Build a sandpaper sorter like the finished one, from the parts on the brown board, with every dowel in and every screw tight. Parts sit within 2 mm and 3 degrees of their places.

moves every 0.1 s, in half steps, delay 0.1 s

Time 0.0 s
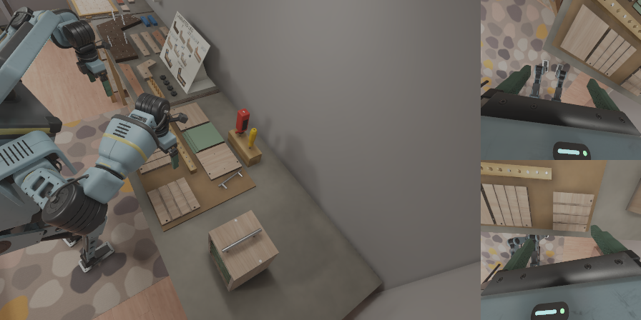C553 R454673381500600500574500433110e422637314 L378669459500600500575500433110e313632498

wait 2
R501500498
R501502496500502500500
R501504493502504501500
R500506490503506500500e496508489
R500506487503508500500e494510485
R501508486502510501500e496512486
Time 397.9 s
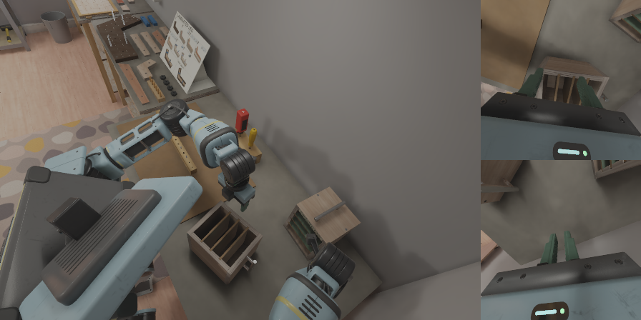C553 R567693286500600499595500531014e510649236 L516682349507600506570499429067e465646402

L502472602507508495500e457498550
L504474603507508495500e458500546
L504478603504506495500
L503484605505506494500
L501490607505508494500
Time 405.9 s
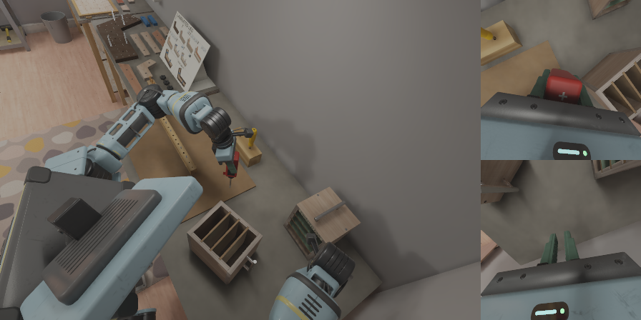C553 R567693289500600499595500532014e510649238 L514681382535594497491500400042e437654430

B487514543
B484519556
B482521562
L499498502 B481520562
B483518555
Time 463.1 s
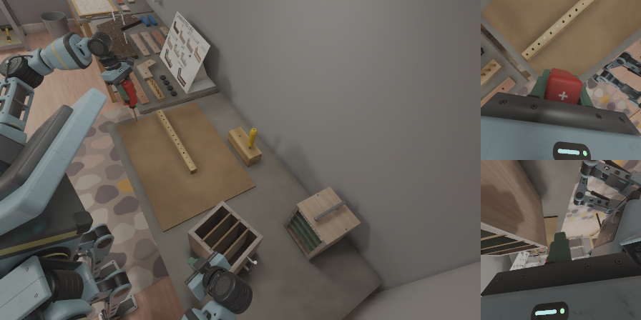C553 R485695300449571549431500428000e466673216 L406680464531594488464500407042e319653454

B535481453
B526486465
B511494485
hold
L492496501
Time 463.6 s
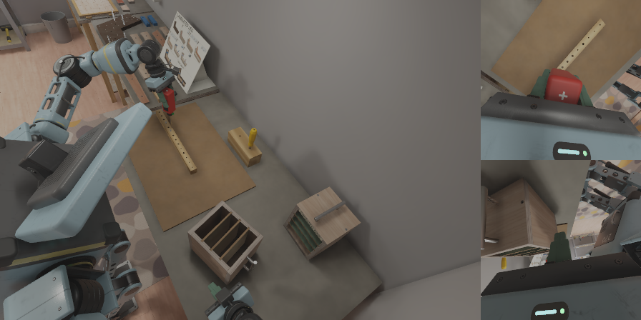C553 R501697285456570556421499438000e468673204 L446681458527595484451499413042e357653460

hold
hold
hold
hold
hold
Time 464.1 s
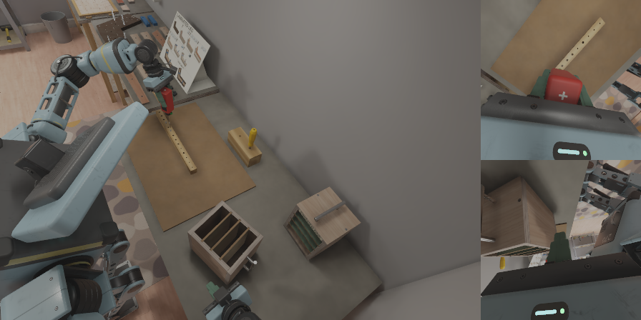C553 R500696285456570556422500438000e468673204 L444681458528595484452500412042e355653460

hold
L499498502
hold
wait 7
L497498500
hold
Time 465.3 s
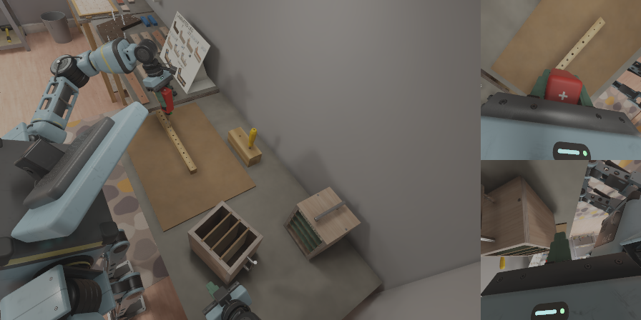C553 R500696285456570556422500438000e468673204 L443681458528595484452500412042e355653460

hold
hold
L498502499
L498508499498498499500
L496510499
L496508499
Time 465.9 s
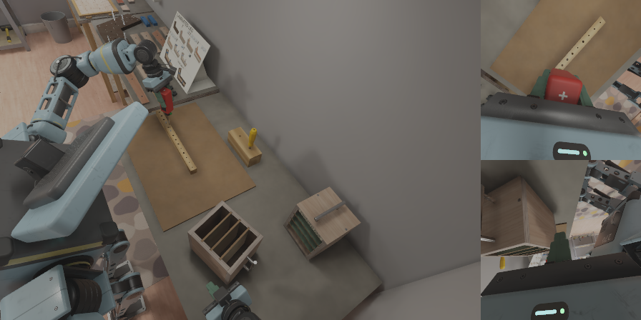C553 R500696285456570556422500438000e468673204 L443682458528595484452499412042e354654460

L498506499501500498500
L500508500
L500508500
L500506500
L500506500
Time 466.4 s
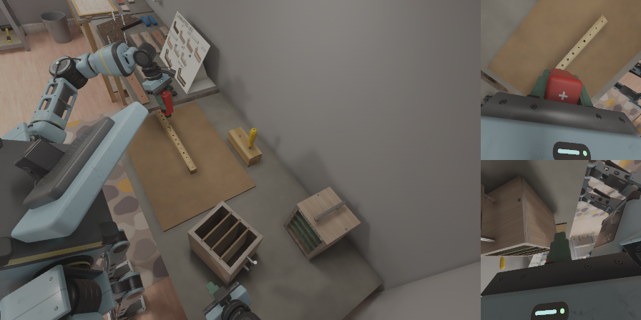C553 R500696285456570556422500438000e468673204 L443684458529594484452500412042e353655460

L500508503
hold
L497506503
L494504501
L496504499
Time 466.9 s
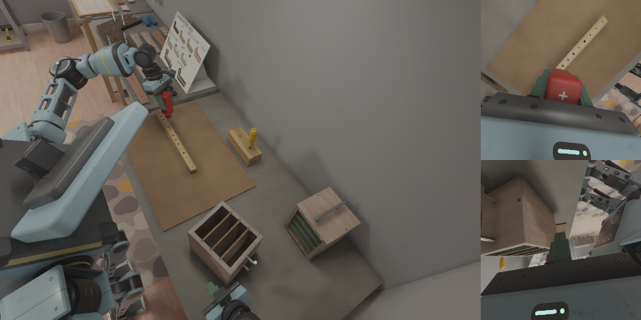C553 R500696285456570556422500438000e468673204 L442685458530594484452500412042e352656461

L497504497
L500504497
L503504497
hold
L503504500
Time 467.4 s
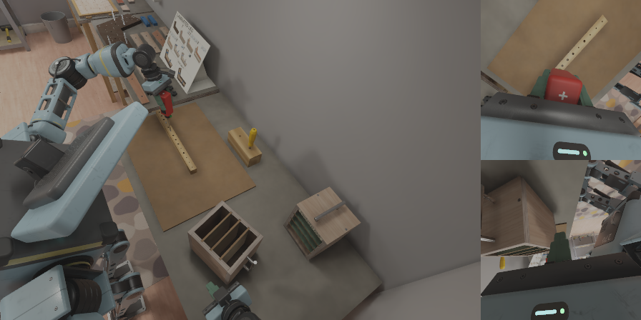C553 R500696285456570556422500438000e468673204 L442685458530594485452501412042e352656461

L503504503
L500504503
hold
L497496500
L497486500
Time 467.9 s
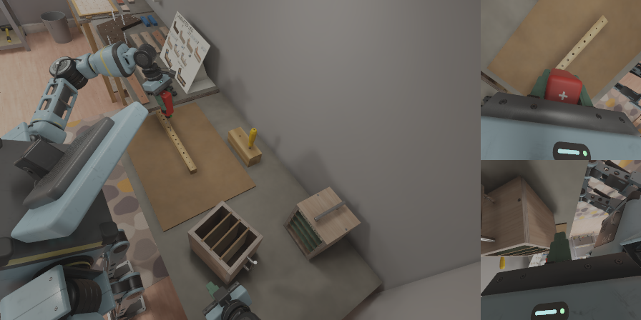C553 R500696285456570556422500438000e468673204 L443685458529594484453500412042e353656461

L500472500
L500464500
L500462500
L500464500
L500476500
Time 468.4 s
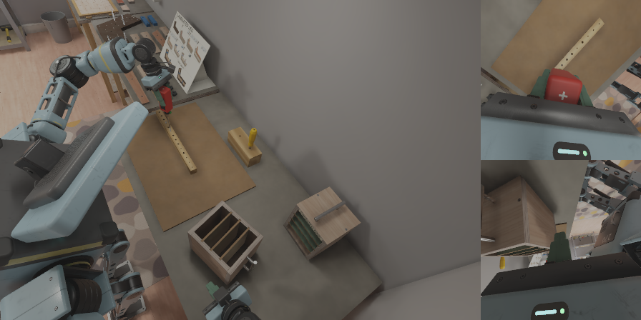C553 R500696285456570556422500438000e468673204 L442677458529594484452500412042e355653460

hold
hold
hold
hold
R485472521 L500494500
R471442546 L500488500e500490497
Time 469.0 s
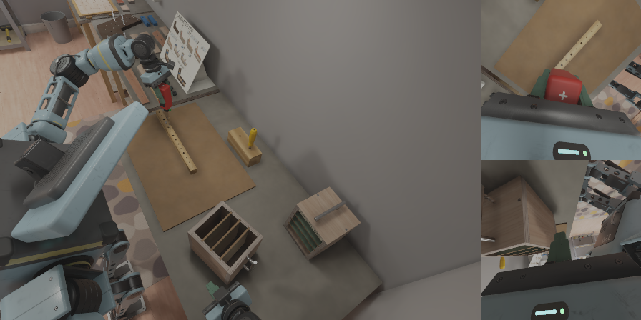C553 R499695286456570556421499438000e468673204 L442676458529594484452500412042e355653460

R465430556 L500486500e498488496
R466430555 L498486499
R466432555 L500486500
R467432553 L500486500
R464432554 L500486500
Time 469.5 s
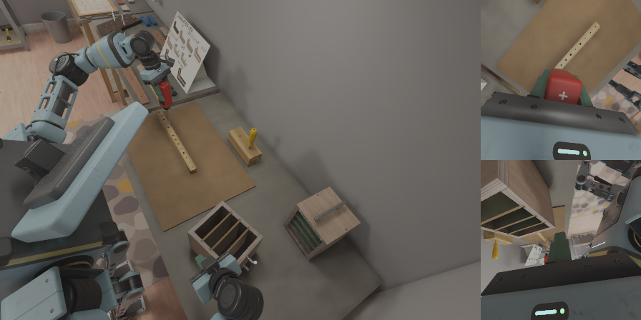C553 R490677301456570555422500438000e475669210 L443672458529594484452500412042e355651459

R464432554 L498486499
R467432553 L498486499
R470436550 L500488500
R480460530500500500500
L500496500
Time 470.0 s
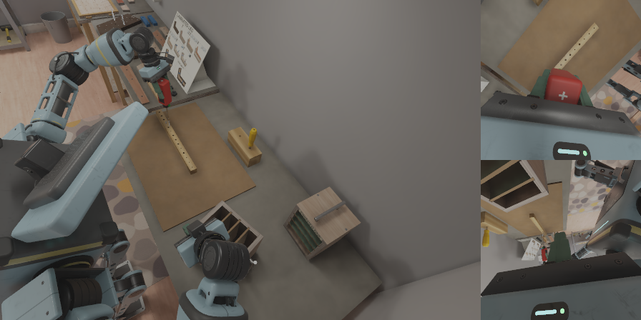C553 R481659315456571555422499438000e484659222 L442670458529594484452500412042e356649459

R500498500
hold
R500500500 B500500501
B498495506
B496487517
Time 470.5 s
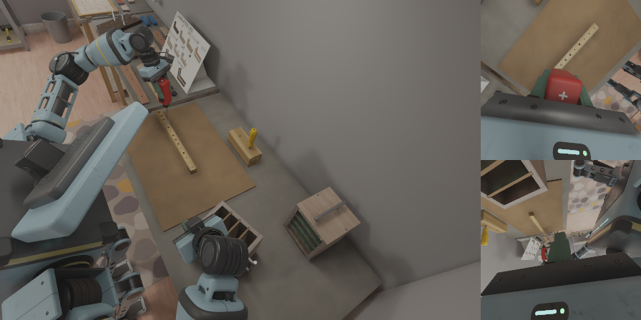C553 R481658316455570555422499438000e484659222 L442669458529594484453500412042e356649459

B493479527
B492474534
B491472536
B492474534
B494479527
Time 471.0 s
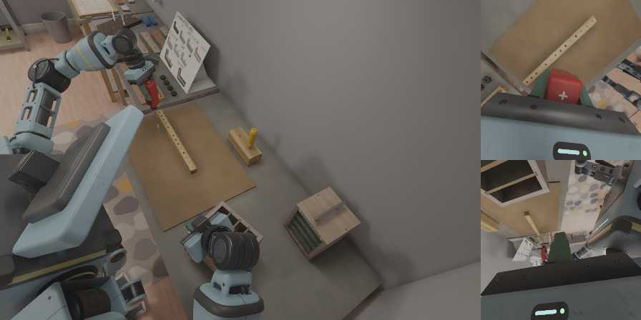C553 R484658315450570550429500429000e496659223 L429669453531594488463500407042e345649446

B496487517
hold
R497500503
hold
hold
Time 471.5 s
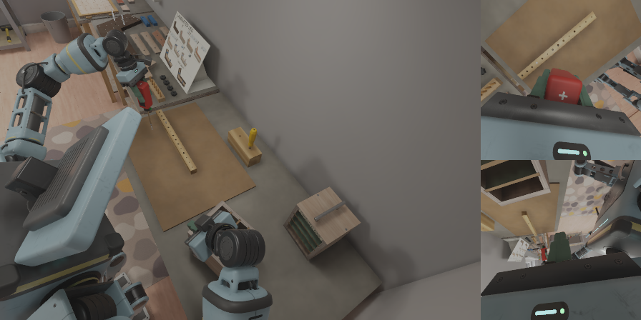C553 R485658316448570548432500426000e502659224 L424670451531594489467500406042e339649438

hold
hold
hold
R536522501505500507540
R572542499511500512540
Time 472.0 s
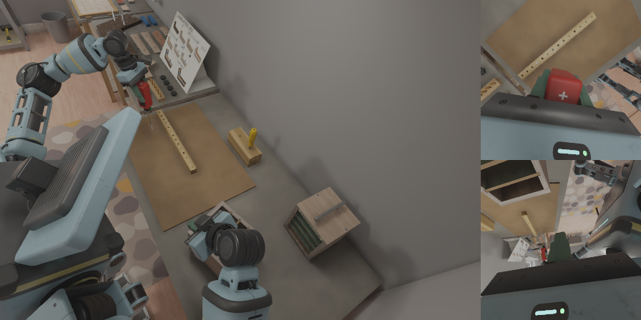C553 R488660316446569549432500426000e502660223 L424669451531594489467500406042e339649438

R590552501513500516540
R588552502513500513531
R586550502513500513500
R584550501513500513500
R585552500511500514500
